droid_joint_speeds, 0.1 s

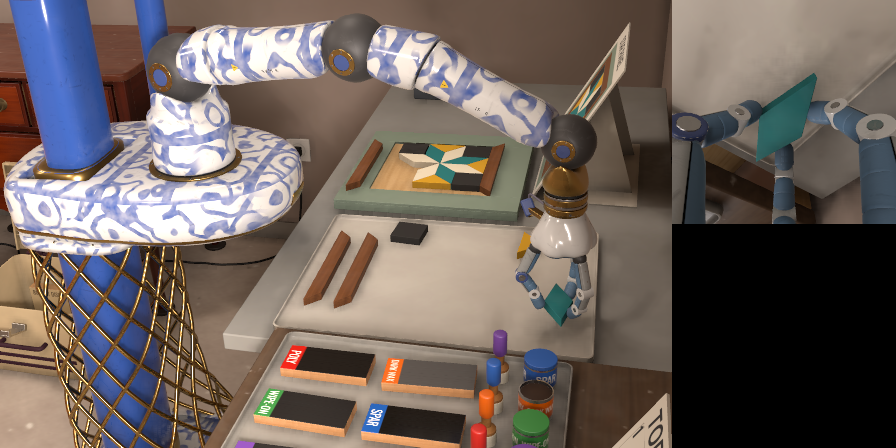R joints 16 73 11 44 -11 64 -17, 686 -138 852, 1 0 -100, 99 15 1, 42, tips 0 -30 147, 25 15 146, -24 14 147. Torso joints 586. Base. Camera 718 -1303 1594, -27 84 -46, 96 27 -7

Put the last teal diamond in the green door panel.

[-0.11, -0.68, 0.11, 1.27, -0.16, -0.54, -0.32, 0.81, 0.000, 0.000, 0.000, 0.000, 0.000, 0.000, 0.000, 0.000, 0.000, 0.000, 0.000, 0.000, 0.00]
